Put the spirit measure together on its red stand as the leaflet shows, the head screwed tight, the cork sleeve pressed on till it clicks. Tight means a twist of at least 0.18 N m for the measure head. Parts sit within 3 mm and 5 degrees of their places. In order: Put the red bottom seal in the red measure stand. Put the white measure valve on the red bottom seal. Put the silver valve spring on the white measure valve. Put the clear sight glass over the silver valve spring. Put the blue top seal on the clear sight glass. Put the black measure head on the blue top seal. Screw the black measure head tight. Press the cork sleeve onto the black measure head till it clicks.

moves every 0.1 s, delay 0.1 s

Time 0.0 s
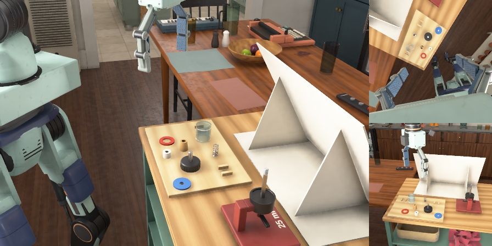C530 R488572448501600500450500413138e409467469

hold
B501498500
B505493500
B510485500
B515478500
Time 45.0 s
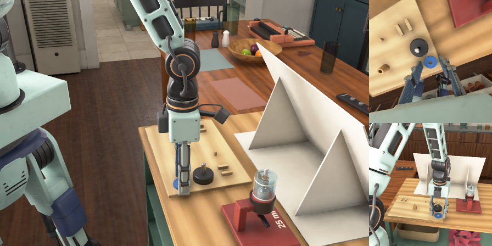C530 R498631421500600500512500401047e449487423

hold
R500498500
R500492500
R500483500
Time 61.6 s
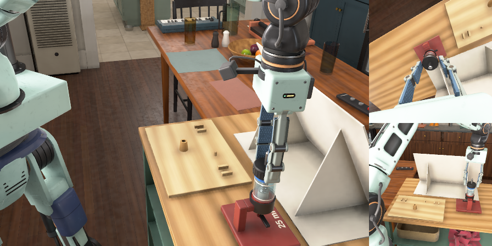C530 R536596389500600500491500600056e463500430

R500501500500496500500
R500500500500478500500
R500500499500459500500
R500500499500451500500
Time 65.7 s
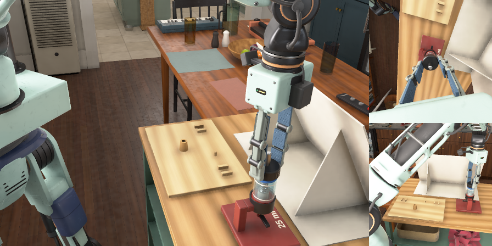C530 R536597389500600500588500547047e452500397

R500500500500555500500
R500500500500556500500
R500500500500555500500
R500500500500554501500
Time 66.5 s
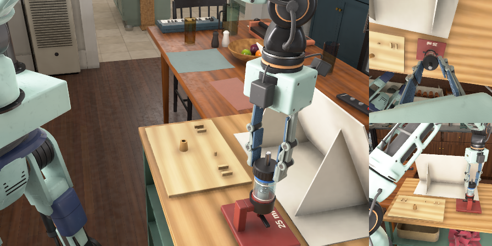C530 R536597389500600500537500407047e455497408

R500500500500555500500
R501500500500555500500
R501500500500555501500
R501500500500555501500
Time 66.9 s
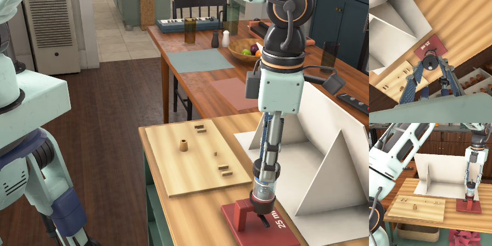C530 R536597389500600501456501410047e457497414

R500500500499554500500
R500500500499555500500
R500500500499554501500
R500500500500556501500
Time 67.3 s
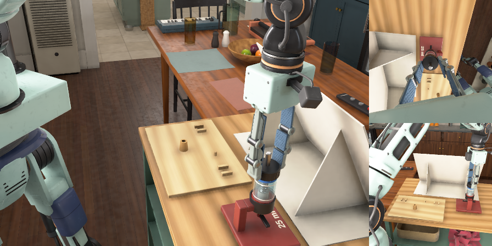C530 R536597389500600501404501472047e458497419

R500500500500555501500
R500500500499555501500
R500500500499555501500
R500500500500555501500
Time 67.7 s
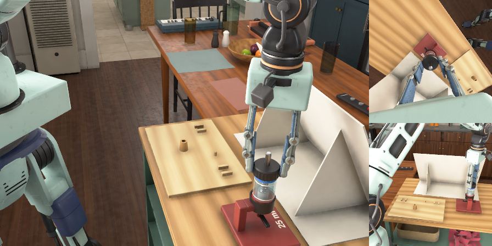C530 R536597389501600500410500544047e460498425

R500500500500555501500
R500500500500555501500
R500500500500550501500
R500500500500532500500
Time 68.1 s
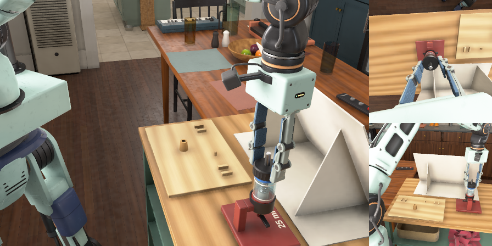C530 R536597389500600500472500596047e462500430

hold
hold
hold
R500500500500500500514
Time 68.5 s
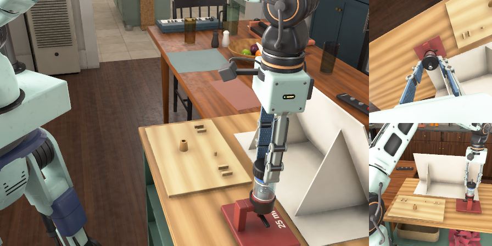C530 R536597389500600500490500599047e463500430

R500500500500500500509
hold
hold
R500501500500487500500
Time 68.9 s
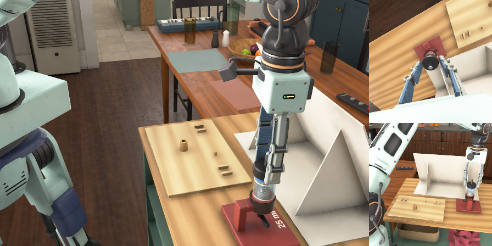C530 R536597389500600500490500600056e463500430

R500500500500465500500
R500500499500451500500
R500500499501446500500
R500500500501445500500
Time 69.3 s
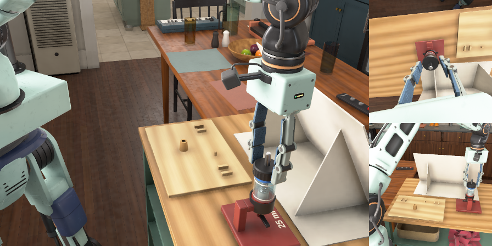C530 R536597389500600500431500573056e461499426

R500499500500445500500
R500499501500446500500
R500500500500445500500
R500500499501445499500
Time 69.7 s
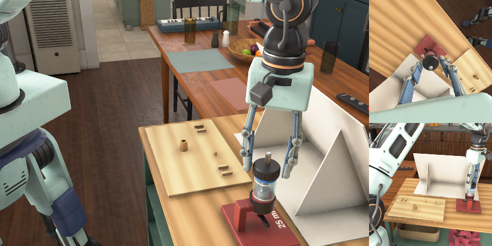C530 R536597389500600500400500497056e459497421

R500500500501446500500
R500500500500445500500
R500500501500444500500
R500500500501446500500
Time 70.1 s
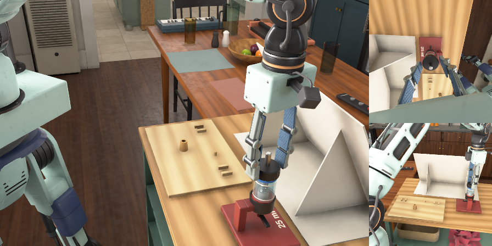C530 R536597389500600500436500423056e457497415

R500500500501446500500
R500501500500446500500
R499500500500446499500
R500500500500445499500
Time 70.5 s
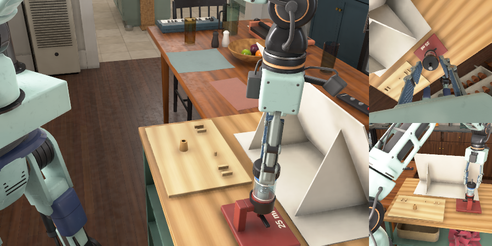C530 R536597389500600500513500401056e455497410

R500499500500444500500
R500500500500445500500
R500500500500445500500
R500500500500446500500
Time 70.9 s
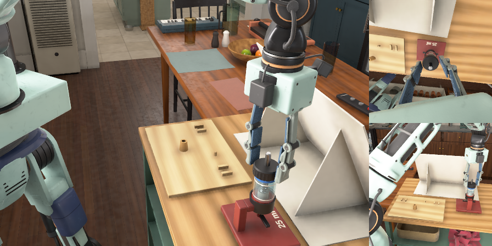C530 R536597389500600500576500435056e454498405

R501500500501446500500
R500501500501446500500
R499500500500445500500
R500500500500457500500
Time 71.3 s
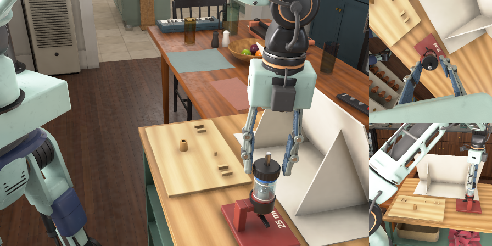C530 R536597389500600500599500513056e452500399

R500500500500480500500
hold
hold
hold
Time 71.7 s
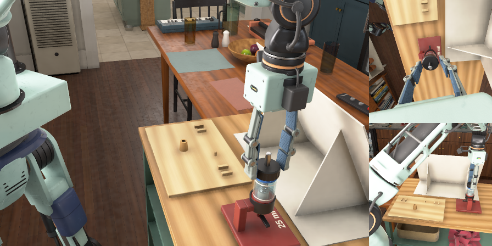C530 R536597389500600500591500541056e452500398

R501500500500500500488
hold
hold
hold
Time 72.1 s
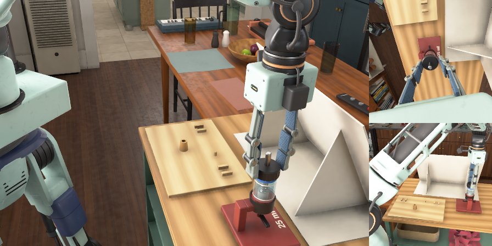C530 R536597389500600500591500541048e452501398

R500501500500513500500
R500501500500535500495
R500501501500550500500
R500501501500555500500
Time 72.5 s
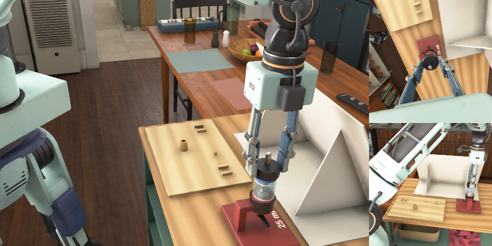C530 R536597389500600500600500497047e453499401

R500501501500555500500
R500501501499554500500
R501501500499554500500
R501501500500555500500
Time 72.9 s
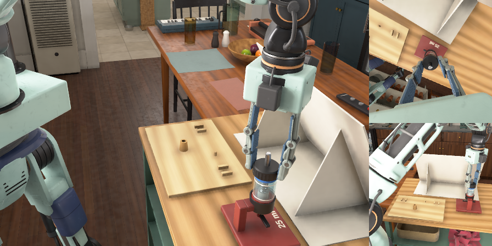C530 R535597389500600500564500423047e454498406

R501501500500554500500
R501501500500554500500
R501501500500556500500
R501501500500555501500
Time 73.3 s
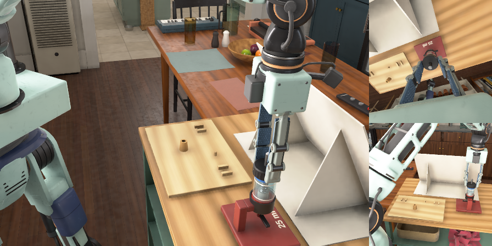C530 R535597389500600500487500401047e456497412

R501501500500556501500
R501501500499554500500
R501501500499554500500
R501501500499556500500
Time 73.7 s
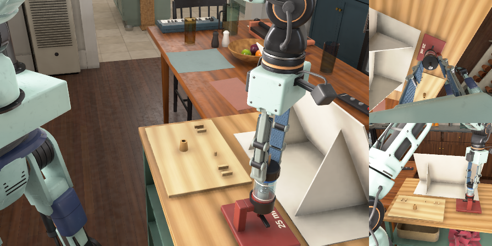C530 R535597389500600500423501436047e458497417

R501501500499554501500
R501501499500555501500
R500501499500555501500
R500501499499555501500
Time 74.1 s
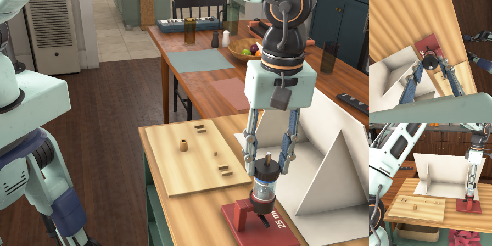C530 R536597389501600501401500514047e460498422

R500501500499555501500
R500501500500554501500
R500501500500555501500
R500501499500556501500
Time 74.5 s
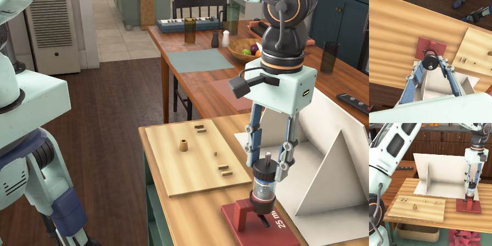C530 R536597389501600500444500583047e462499428

R500501500500542501500
R500501500500520501500
hold
hold
